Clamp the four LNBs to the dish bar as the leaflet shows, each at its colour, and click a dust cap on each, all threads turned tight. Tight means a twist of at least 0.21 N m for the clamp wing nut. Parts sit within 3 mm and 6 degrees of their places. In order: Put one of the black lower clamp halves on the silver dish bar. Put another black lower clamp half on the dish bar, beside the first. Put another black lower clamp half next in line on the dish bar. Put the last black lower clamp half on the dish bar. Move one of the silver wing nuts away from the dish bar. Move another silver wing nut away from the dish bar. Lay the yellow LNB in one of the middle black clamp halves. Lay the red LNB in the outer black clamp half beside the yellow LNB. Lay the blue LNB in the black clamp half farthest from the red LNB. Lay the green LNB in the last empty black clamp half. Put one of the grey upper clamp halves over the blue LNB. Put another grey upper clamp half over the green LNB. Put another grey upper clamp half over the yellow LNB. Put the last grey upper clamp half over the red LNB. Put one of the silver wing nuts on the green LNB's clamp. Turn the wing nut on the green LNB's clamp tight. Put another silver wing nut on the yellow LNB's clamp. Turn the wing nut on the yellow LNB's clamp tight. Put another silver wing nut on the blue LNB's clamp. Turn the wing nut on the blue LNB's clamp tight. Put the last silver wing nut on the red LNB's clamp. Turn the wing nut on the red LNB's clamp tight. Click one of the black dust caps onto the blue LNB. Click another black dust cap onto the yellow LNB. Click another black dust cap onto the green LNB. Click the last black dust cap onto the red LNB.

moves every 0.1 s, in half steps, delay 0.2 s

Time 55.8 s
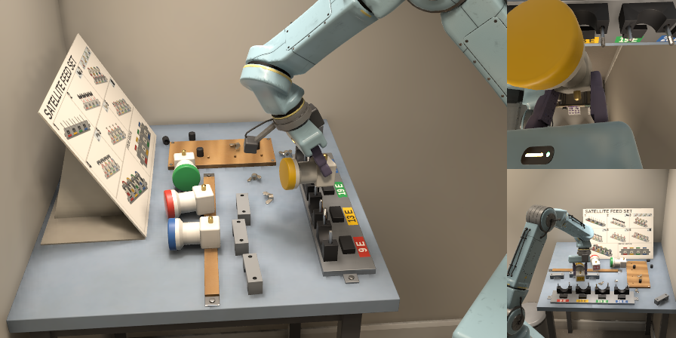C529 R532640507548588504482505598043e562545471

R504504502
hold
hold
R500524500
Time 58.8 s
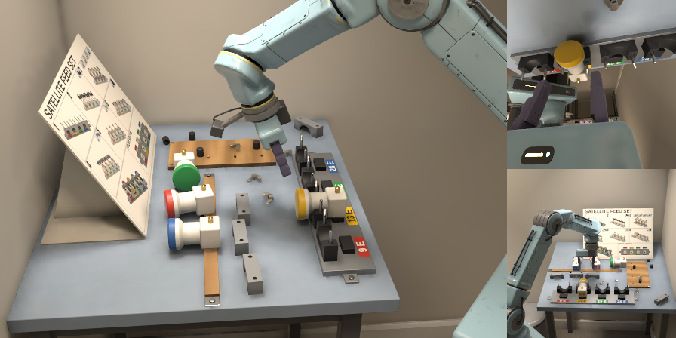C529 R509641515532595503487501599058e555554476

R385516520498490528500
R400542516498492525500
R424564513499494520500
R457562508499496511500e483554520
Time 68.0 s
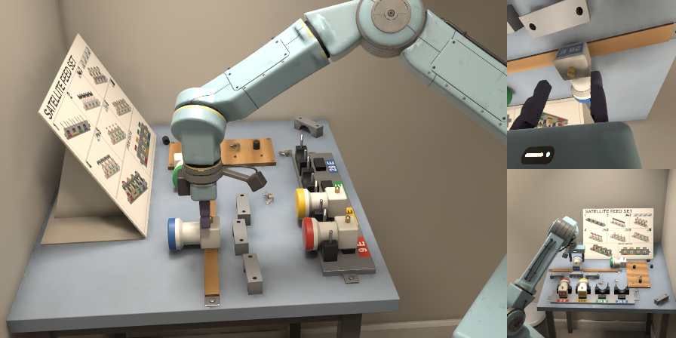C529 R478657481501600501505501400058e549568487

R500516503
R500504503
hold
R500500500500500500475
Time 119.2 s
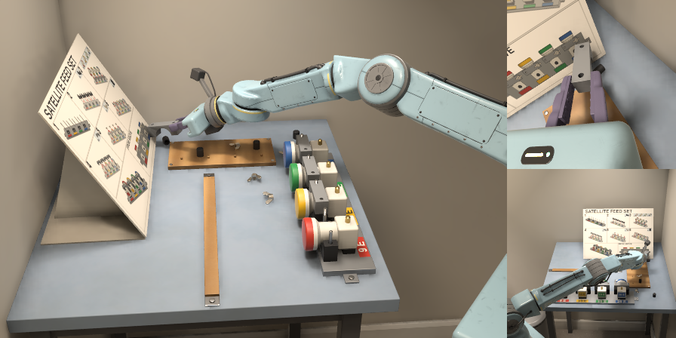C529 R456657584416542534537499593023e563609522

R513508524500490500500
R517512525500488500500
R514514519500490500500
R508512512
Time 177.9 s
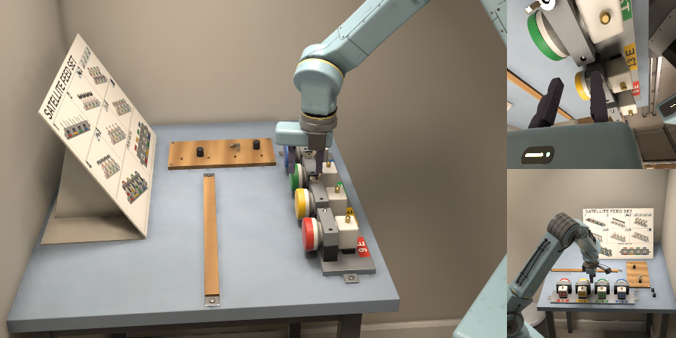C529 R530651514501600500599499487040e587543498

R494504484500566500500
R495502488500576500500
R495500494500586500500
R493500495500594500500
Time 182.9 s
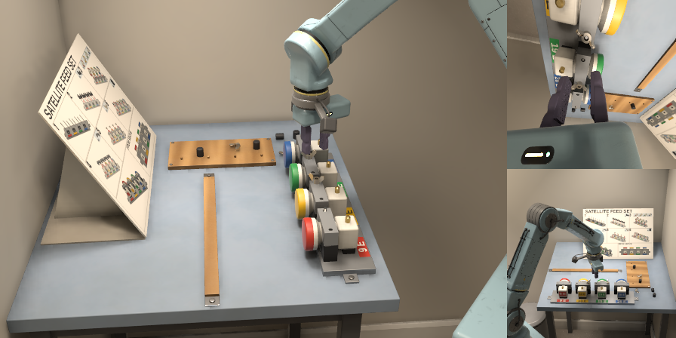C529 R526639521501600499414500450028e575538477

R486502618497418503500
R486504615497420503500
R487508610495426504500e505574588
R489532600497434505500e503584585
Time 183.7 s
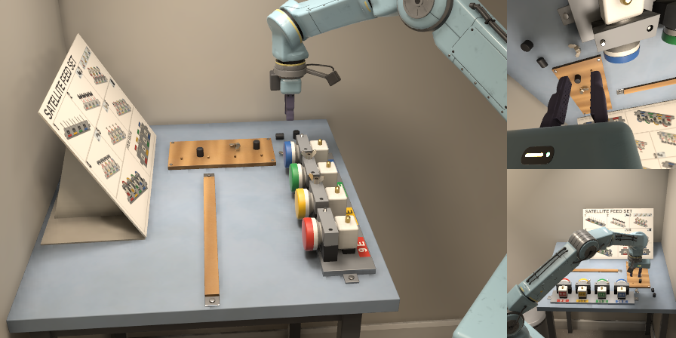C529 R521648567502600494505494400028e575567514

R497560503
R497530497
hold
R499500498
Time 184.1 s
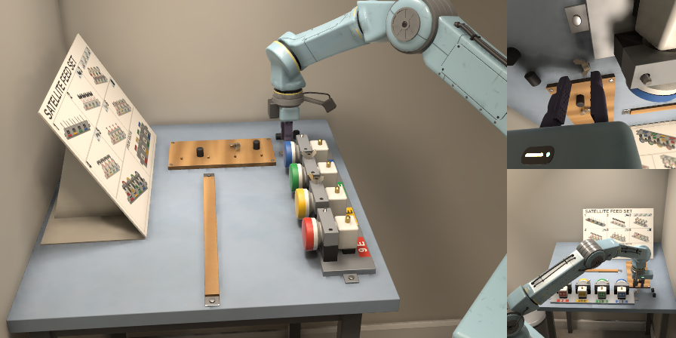C529 R521664569502600493512493401028e572579520

hold
R500502500
R500512500
R502526499
R500530500
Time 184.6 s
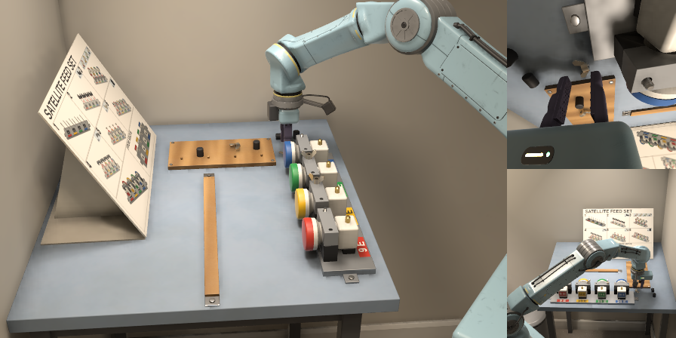C529 R520665569501600494512493401028e572579520

R498526501
R498514501
hold
hold
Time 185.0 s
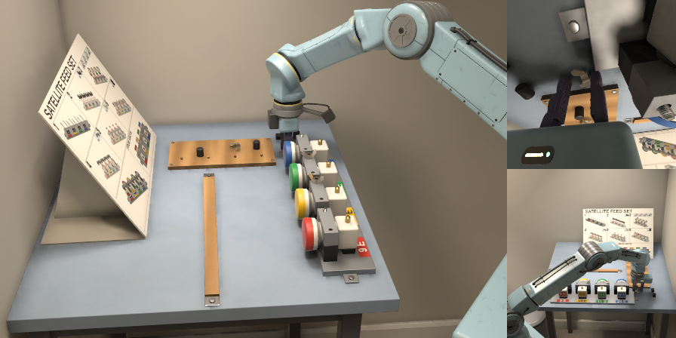C529 R520670569501600493512493401028e571583521

R500500500500500500472
hold
hold
hold
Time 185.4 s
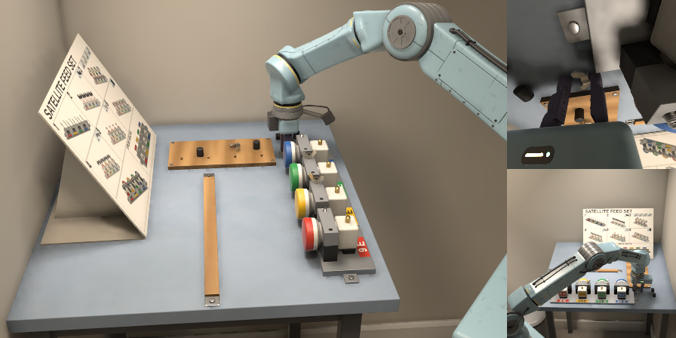C529 R520671569501600494512493401026e571583521

hold
hold
hold
hold
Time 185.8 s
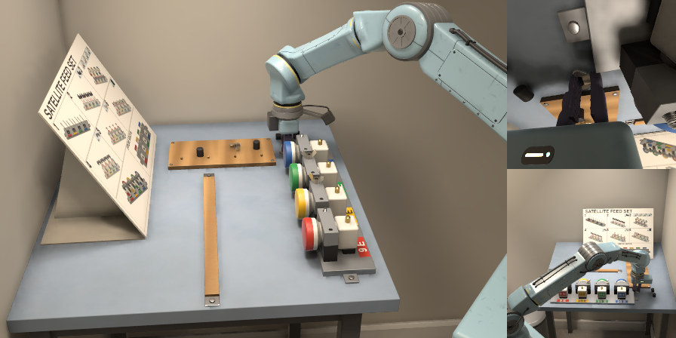C529 R520671569501600494512493401013e571583521

R500482500
R499460498500496500500
R495428491502486499500
R489410481502472499500
R478418463501446502500
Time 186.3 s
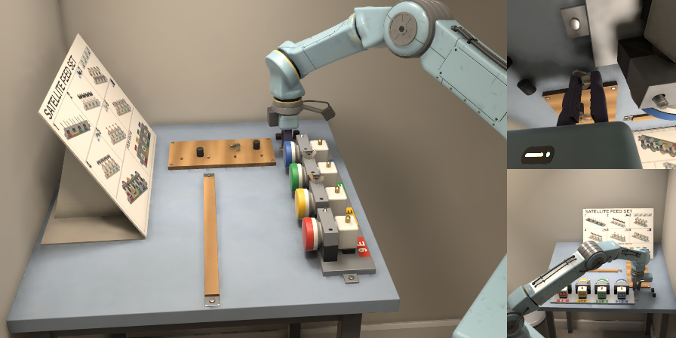C529 R520667569501600494513494401013e572580520

R470444447501422502500
R462472438503408500500
R461490436503404500500
R462500438500404500500
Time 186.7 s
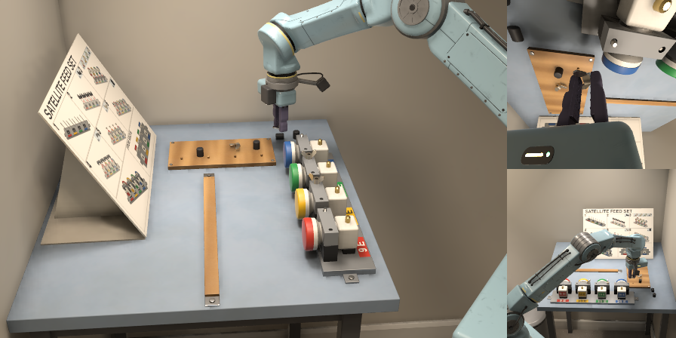C529 R516650562503600496550495414013e572570514

R462502438500406500500
R462508435500406497500
R463520439500408497500
R471552451499426498500
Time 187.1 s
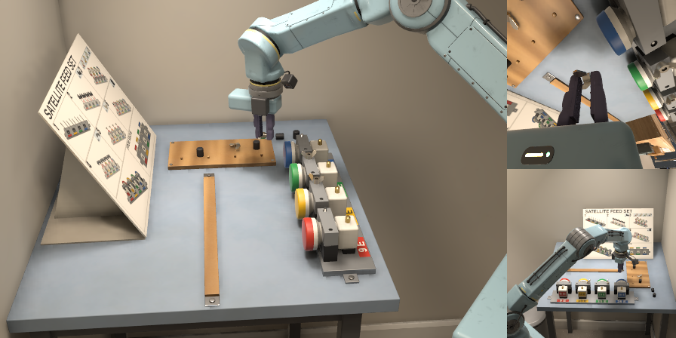C529 R507649548505600499595495469013e570567510

R478580463499446498500
R485582476499466498500
R494562490500484500500
R500540497500494500500e495524512
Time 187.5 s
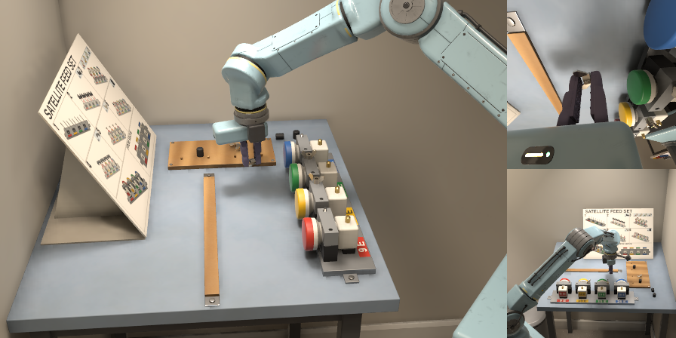C529 R500660536507600502596493527013e565571509

R500528500
R500516500
hold
hold
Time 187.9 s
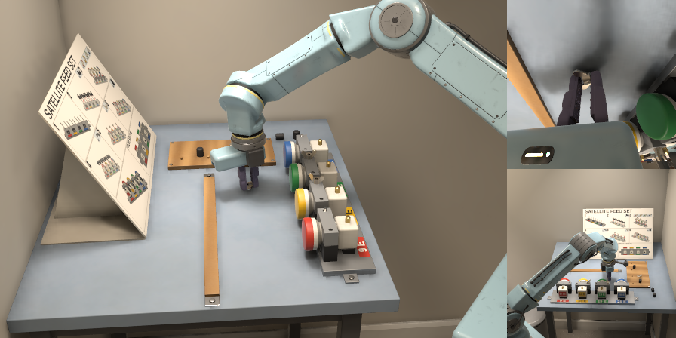C529 R500670535507600502594492534013e562577511

hold
R501500502500500500514
hold
hold
hold
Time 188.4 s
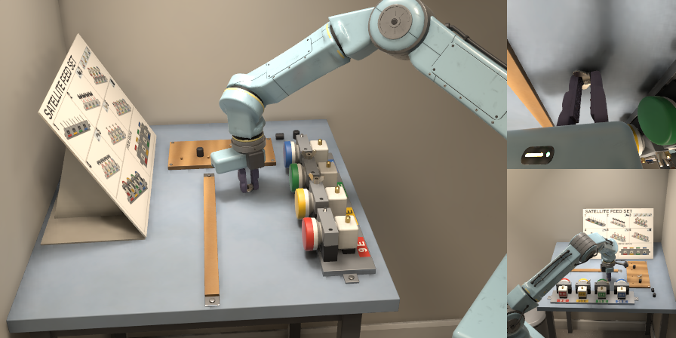C529 R500671535507600503594492534015e562578511

hold
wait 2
R500478500
R499460498503506497500
R493462492511536491500
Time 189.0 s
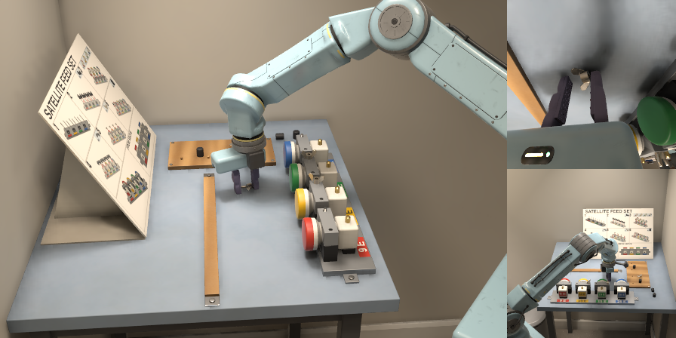C529 R500671535507600503594492534027e562578511

R488478486521568484515
R487488485528582481500
R488490486534588481500
R487494485539590484500
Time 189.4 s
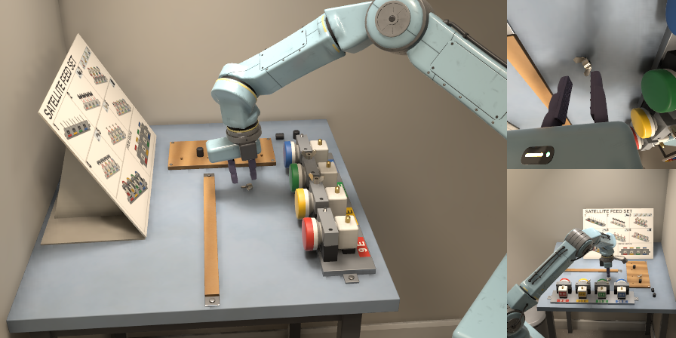C529 R499664534515599508599485507029e558574504

R487494485545588488500
R487494485549582489500
R491498487546572492500
R503514495533548495500
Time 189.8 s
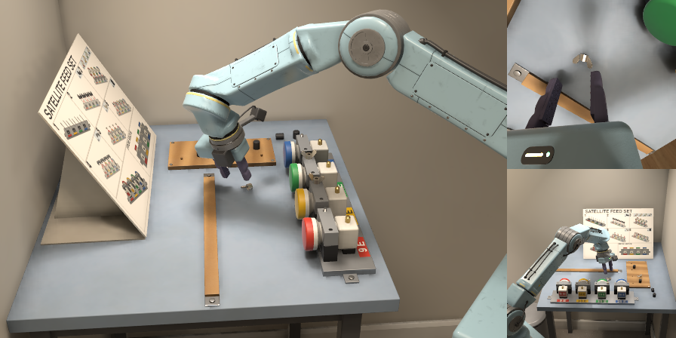C529 R496661531535592519578483439042e545579491

R512526505516522497500
R511520506507508499500
hold
hold
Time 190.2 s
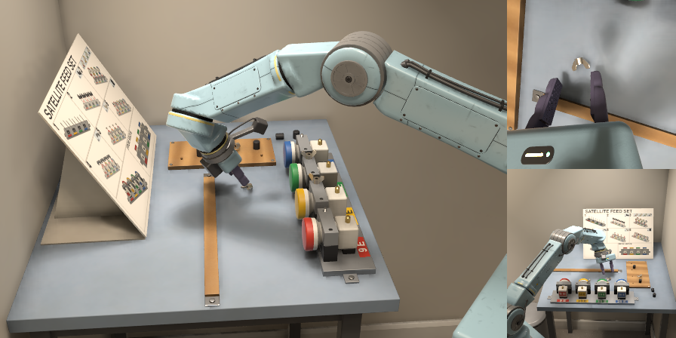C529 R496664530547584526549499413042e539586485

hold
R508514503499498498500
R515526508500496500500
R515526511
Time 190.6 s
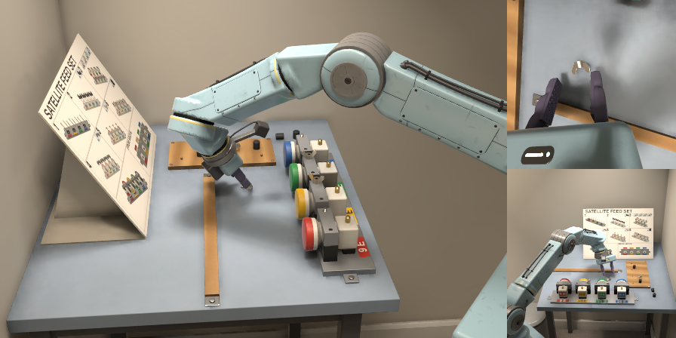C529 R496664530547584527549501413042e539586485

R509518508
R504510505
hold
R500500500
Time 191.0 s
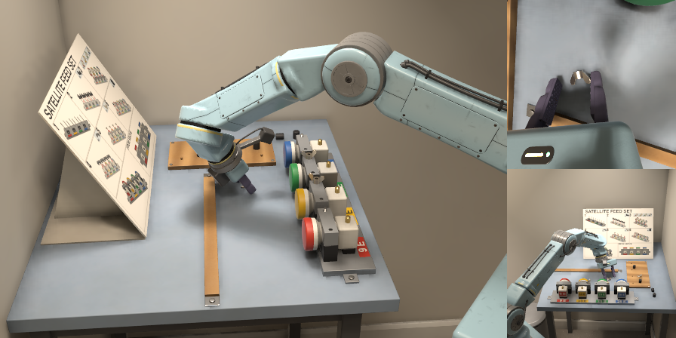C529 R499669532547584527550500413042e539587486

R500500500500500500484
hold
hold
hold
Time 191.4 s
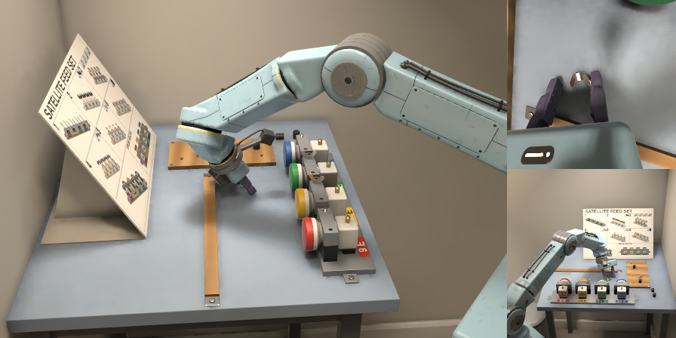C529 R499670532547584527550500413038e539587487

hold
R500500500500500500492
hold
hold
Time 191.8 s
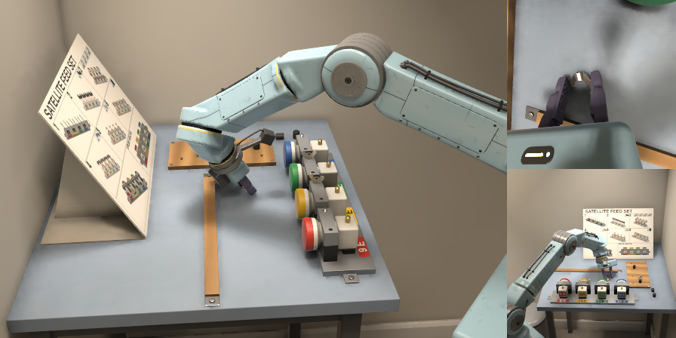C529 R499670532547584527550500413030e539587487

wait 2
R500480500
R501456502500500503500
R505424506504504510500e530438503
R512402511506508519500
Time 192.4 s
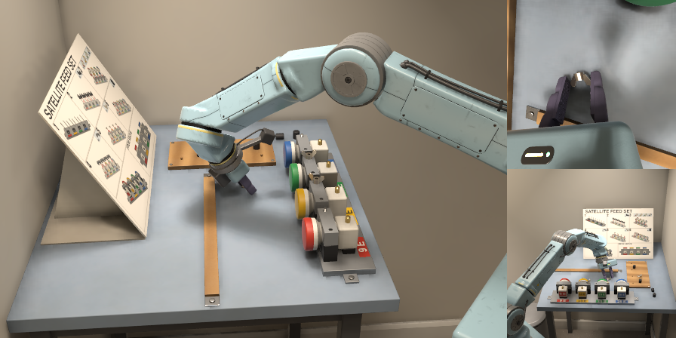C529 R499668532547584527550500413029e540586486

R521414521510516536500
R529438528515522553500e591390519
R532464531511524559500e592406521
R532482531509524559500e583426516
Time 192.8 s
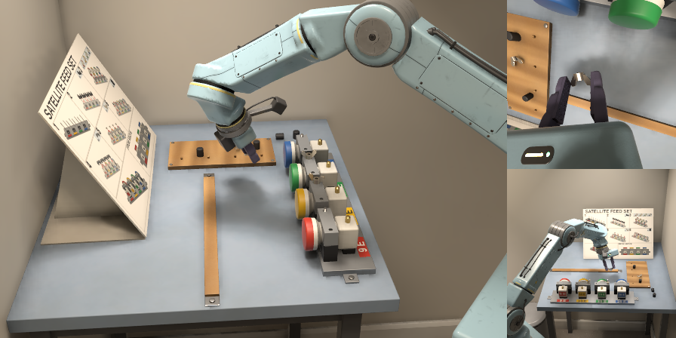C529 R502650535534589529543513411029e550568487

R528496529507524557500
R528500529505524557500
R529498528502522557500
R528496529499522554500
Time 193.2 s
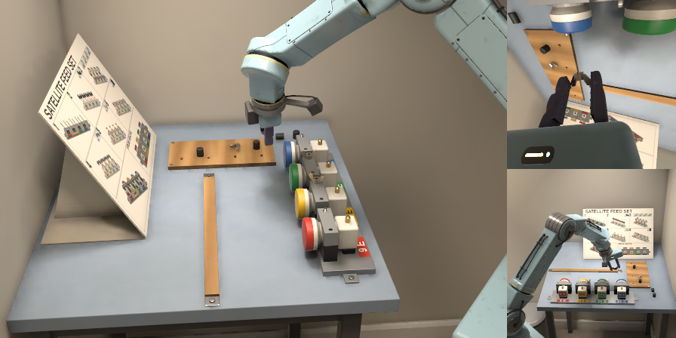C529 R509646541499594533516533407029e568551491

R528496529496522556500
R529496530496520559500
R532496531494520561500
R532494531490518562500
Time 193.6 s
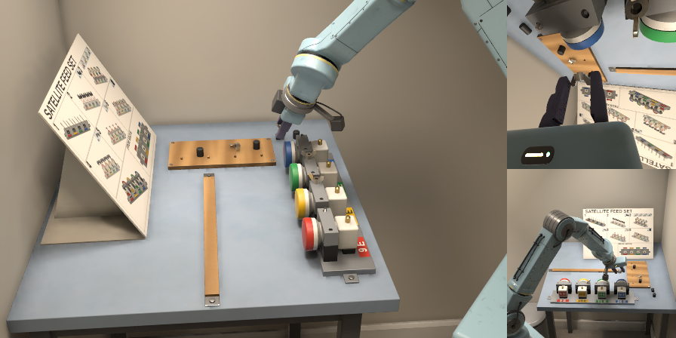C529 R515645547466587536485533407029e579544493

R535494534487516564500
R532502528486514554500
R519514515490508538500
R507516508496502520500
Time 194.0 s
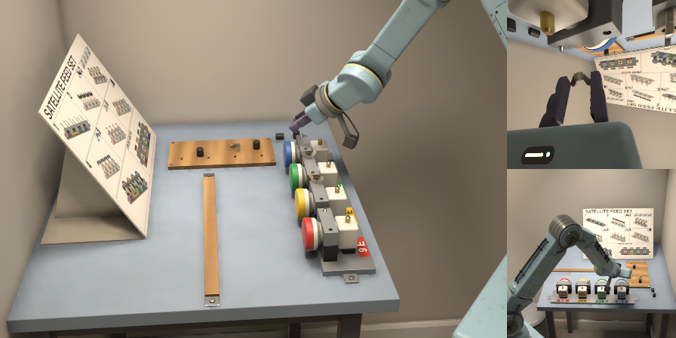C529 R523644554435566538460512409029e592544503

hold
hold
hold
R501502502
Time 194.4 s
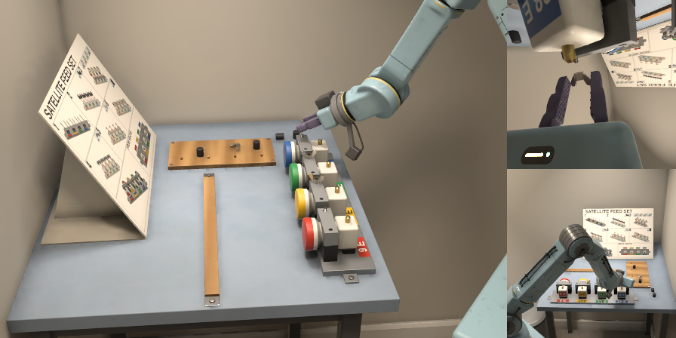C529 R525647556425555537455500411029e598549511

R500508500
R500514500
R500514500
R500510500
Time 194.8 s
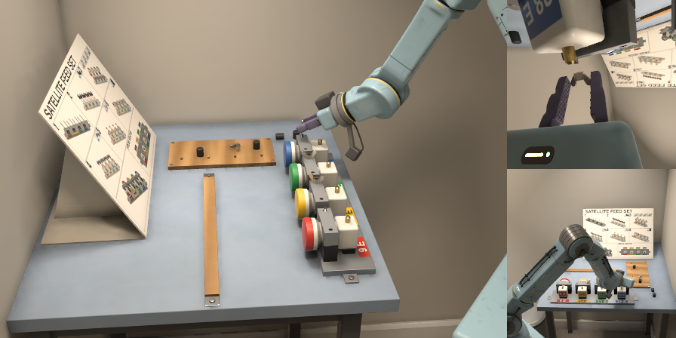C529 R525647556425555538455501410029e598550511

R500508500
R500506500
R500504500
R499504498499500498504
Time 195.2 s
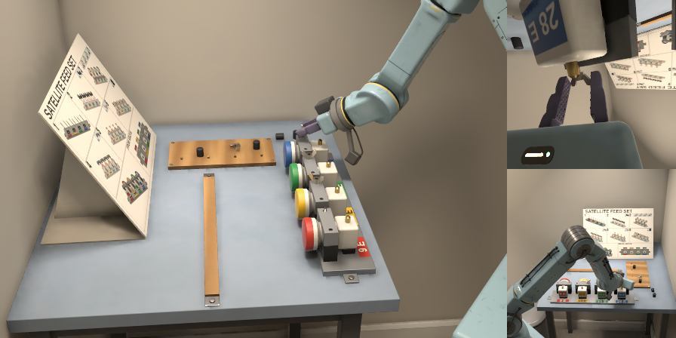C529 R525650556425555538455501411029e597551513

hold
hold
hold
hold
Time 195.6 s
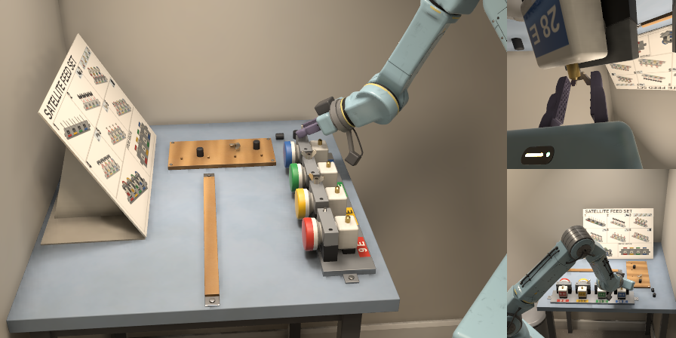C529 R525650556426555538455501411029e597551513

R499504498500500500511
R497504497
R499500498
hold
hold
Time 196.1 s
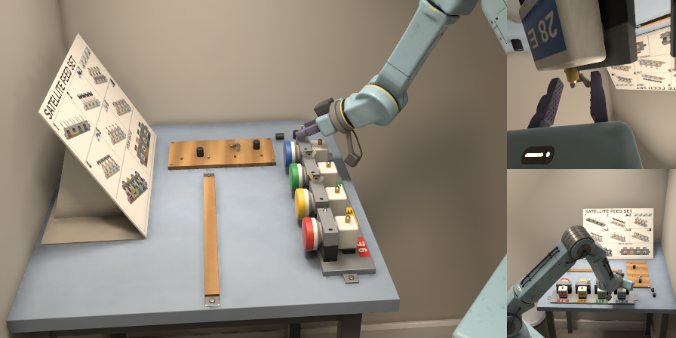C529 R525651556426555538455501411040e596551513

hold
R499500498491500484500e490486482
R500498497482500468500
R500496497481500463500
R503498500483500465500
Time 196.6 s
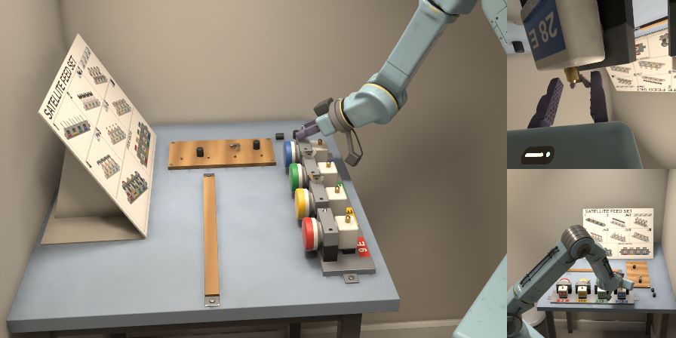C529 R525651555428560536455500411040e595550511

R500498500484500466500
R501496502484500466500
R501498502483500465500e508520522
R500500500482500460500
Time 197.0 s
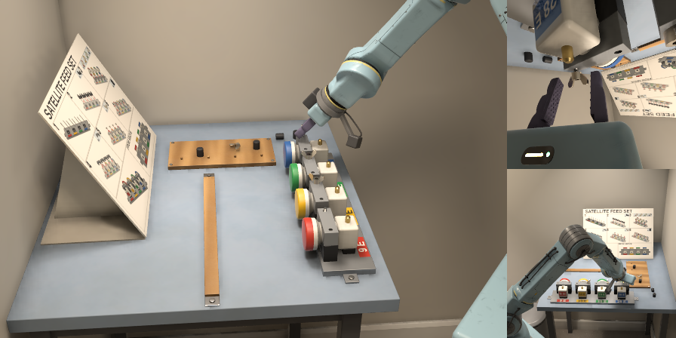C529 R525650555447581527456500410040e600549512

R496500495480500459500e452516497
R500502497478500456500e431518488
R500500497475500453500e419526486
R494500500477500459500e415534484
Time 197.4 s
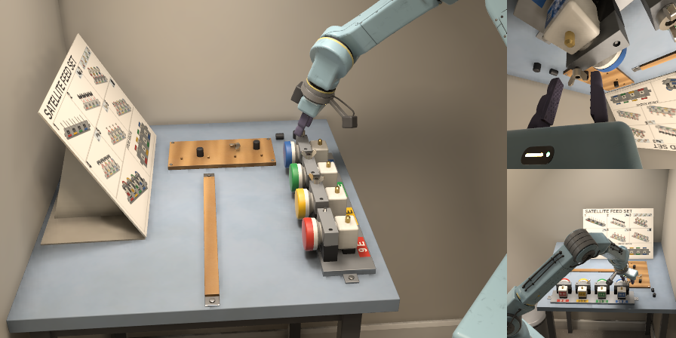C529 R525650555473595515455501411040e597554515

R478500511487504476500
R473500526496508493500
R499502541502508499500
R524502546502508499500
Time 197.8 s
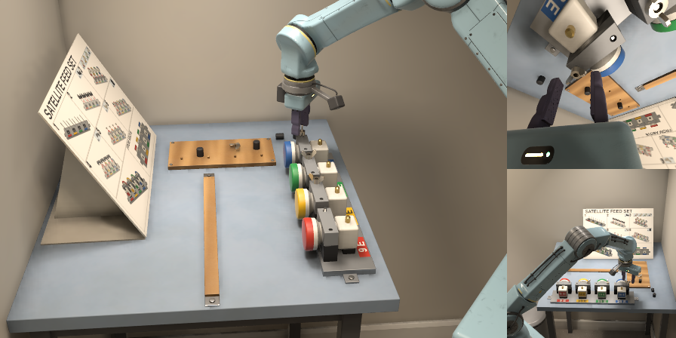C529 R523649556500600500454500411040e581560513

R537500534500508500500
R543500513500508500500
R542500490500510500500
R533500474500510500500
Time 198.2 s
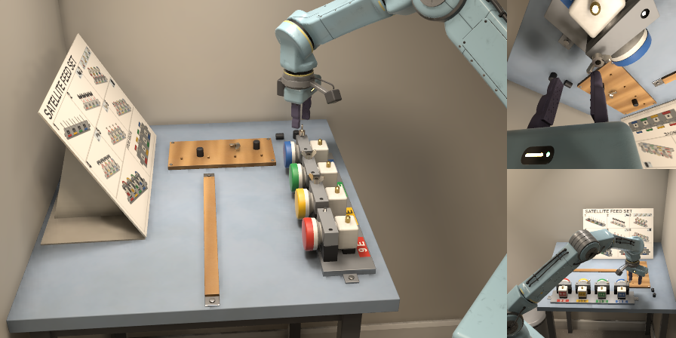C529 R526650565501600500449501414040e581564516

R514500461500508500500
R492500457500508500500
R471500467500508500500
R460500482500508500500
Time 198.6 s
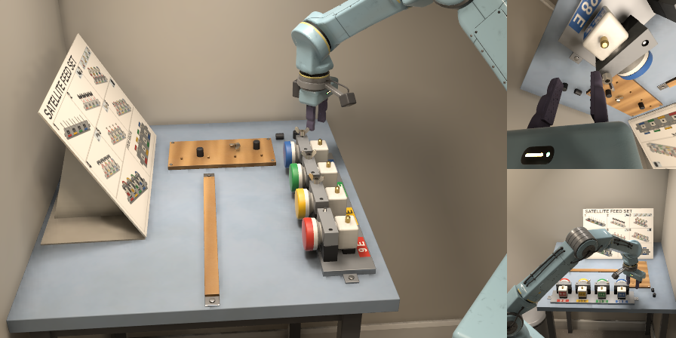C529 R533650560501600500443501418040e586558513

R457500506500508500500
R467500526499508498500
R484502540500508500500
R507502542500508500500
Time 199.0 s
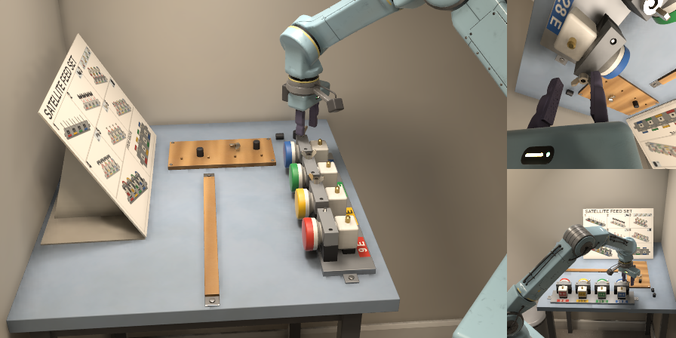C529 R526650557501600501438501422040e581559511

R530500532500510500500
R541500517501510502500
R544500496501508502500
R533500474500508500500
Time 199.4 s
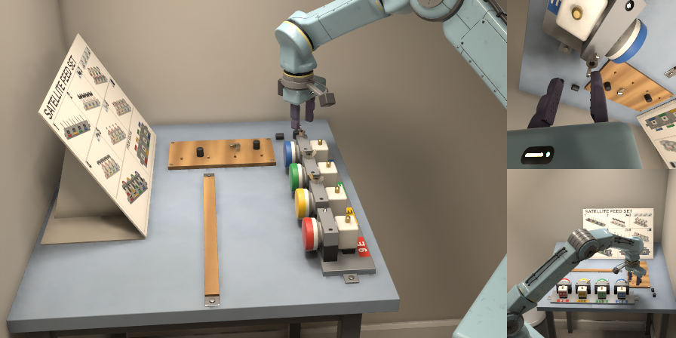C529 R526650564501600500433501426040e580563514

R514500458499508498500
R494500457500508500500
R472500471500508500500
R466500485500508500500
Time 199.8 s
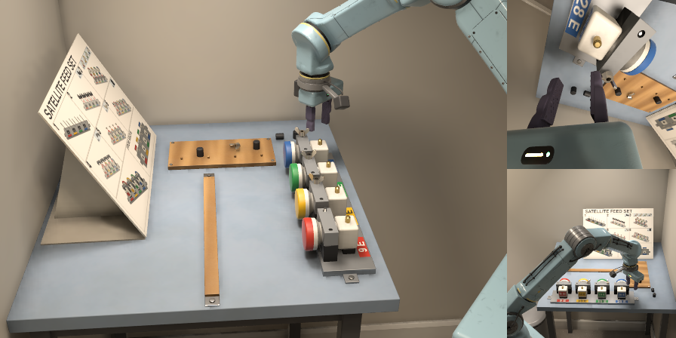C529 R533650560501600500428501431040e584557512

R475500493
hold
hold
hold
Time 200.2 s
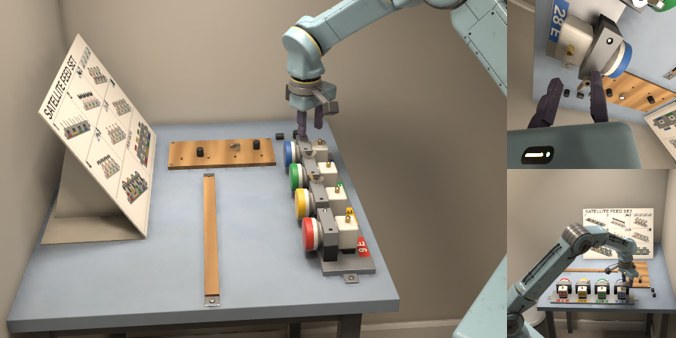C529 R528650556501600501424501435040e581557509

R485500510500504500500
R473500524500508500500
R480500535500508500500
R501500541500508500500
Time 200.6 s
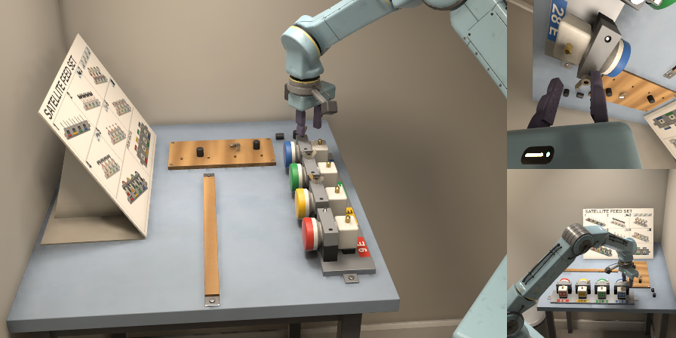C529 R527650556501600501424501436040e580558510

R525500534500510500500
R540500521500510500500
R544500499500508500500
R540500479500508500500
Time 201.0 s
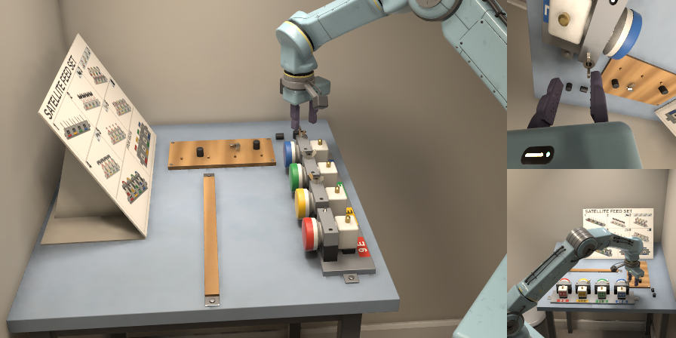C529 R525650563501600500420501440040e578563513

R520500462500508500500
R499500456500510500500
R476500463500508500500
R461502476499508498500
